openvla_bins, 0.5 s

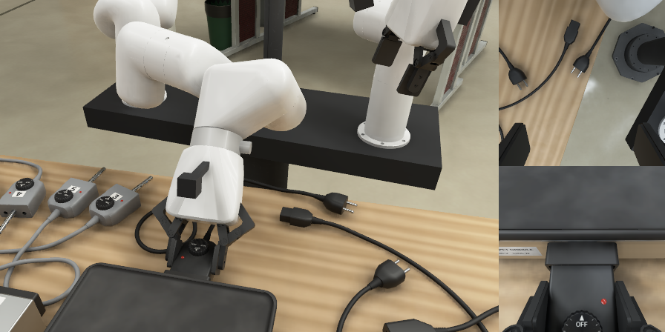R -74 125 603, -15 96 -22, -98 -12 17, 55. L 207 -134 605, -25 79 56, -11 -59 80, 89. Camera 501, 0 -81 -59

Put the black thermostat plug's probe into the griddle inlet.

130 128 127 129 128 128 188 128 128 128 128 128 128 255
